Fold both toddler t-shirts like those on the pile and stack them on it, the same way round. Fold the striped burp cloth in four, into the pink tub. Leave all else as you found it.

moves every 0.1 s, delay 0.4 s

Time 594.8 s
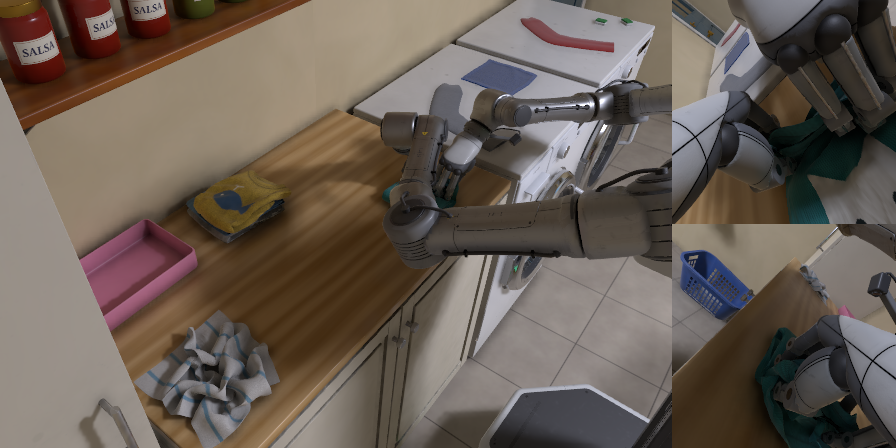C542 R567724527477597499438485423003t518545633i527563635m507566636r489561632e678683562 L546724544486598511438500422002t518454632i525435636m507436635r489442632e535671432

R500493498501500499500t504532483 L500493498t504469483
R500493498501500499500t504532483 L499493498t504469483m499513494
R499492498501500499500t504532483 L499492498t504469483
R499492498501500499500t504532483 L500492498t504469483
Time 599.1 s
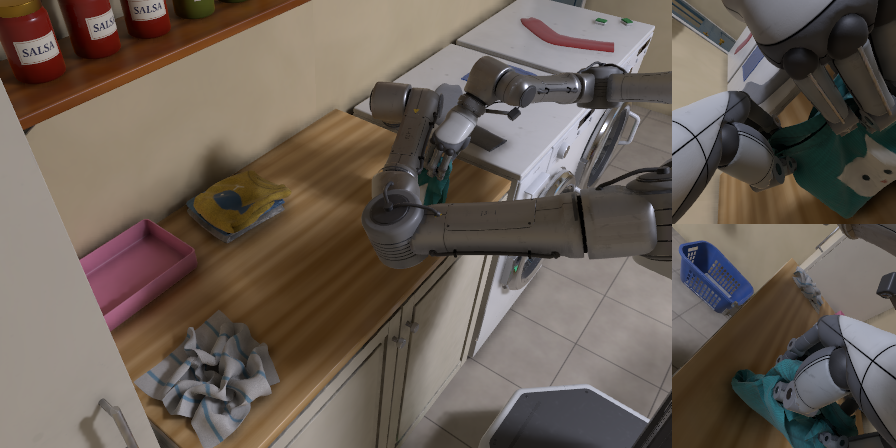C542 R558699516481598510437496422003t518545633i525564635m507565636r489560632e660672564 L537699533484598514437501422002t518454632i526435636m507436636r489443632e525659421

R495491491501501500500t504533482m499486494 L495491492501501500500t504469483
R495491491501500500500t504533482 L495491492t504469483
R496491492501500500500t504533482 L495491492t504469483
R496491493t504533482 L495491493501500500500t504469483
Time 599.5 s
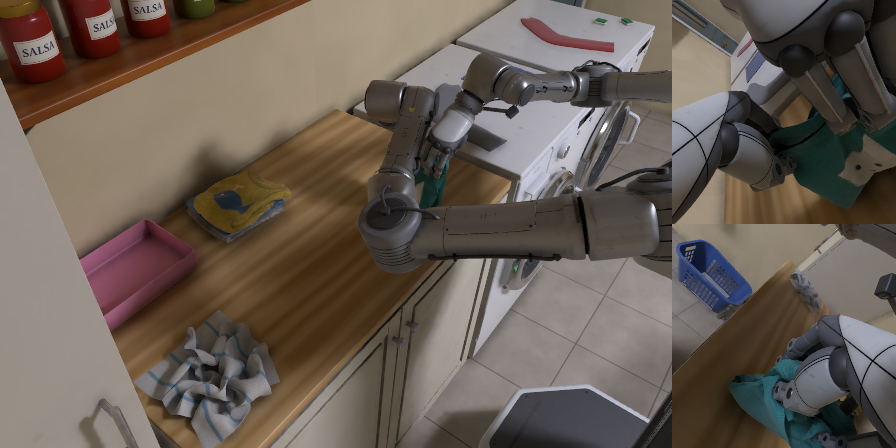C542 R556696512480597511437496422003t518545633i526564635m507565636r489560632e655671563 L535696529484597516437502423002t518454632i526435636m507436636r489443632e523657417

R496491493501501501500t504533482 L496490494t504469483
R496491493502501501500t504533482 L497491494501501500500t504469483
R497490494t504533482 L497490495t504469483
R497490494501500501500t504533482 L497491495t504469483
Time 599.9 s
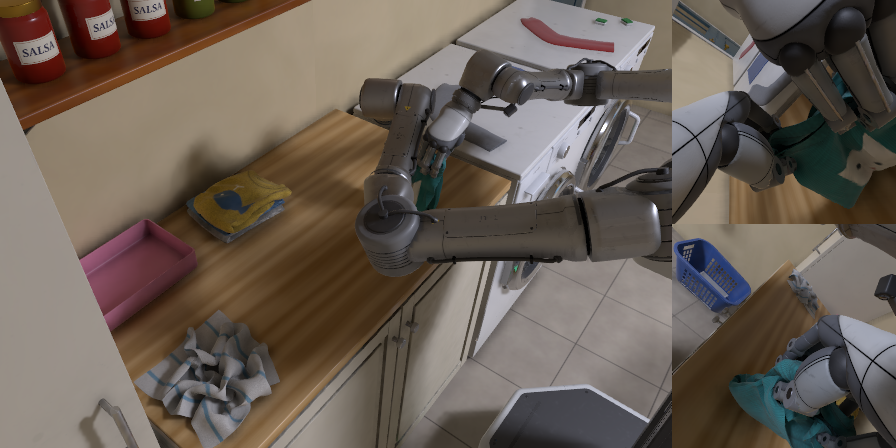C542 R553692509481597513436498423003t518545633i526564635m507565636r489559632e651669562 L532692526484597517436503423002t518453632i526435636m507436636r489443632e522656413

R497490494501500501500t504533482 L497491495t504469483
R497491495501501500500t504533482 L497491495501501501500t504469483
R497490495502501500500t504533482 L497490495t504469483
R497490495t504533482 L498490496501501500500t504469483
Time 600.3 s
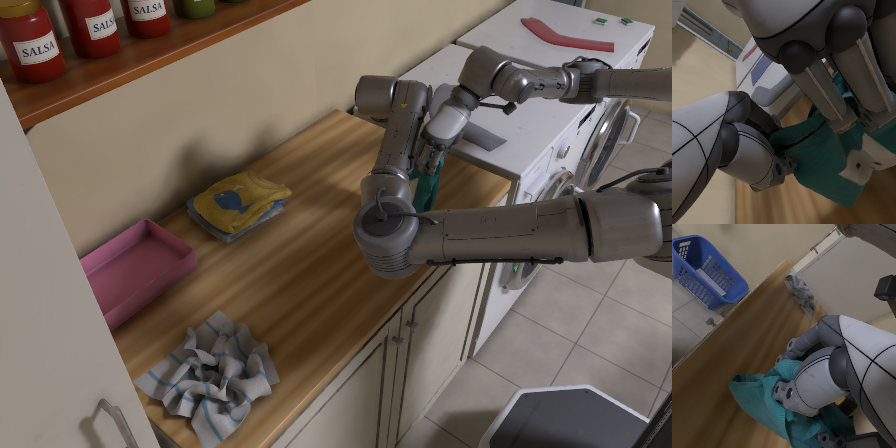C542 R551689507480597515436499423003t518545633i526563635m507565636r489559632e647667561 L530689524484597519436505424002t518453632i526435636m507436636r489443632e521654411

R499493496501500501500t504533482i495478491 L499493497t504469483
Rt504533482 Lt504469483
Rt504533482 Lt504469483
Rt504533482 Lt504469483
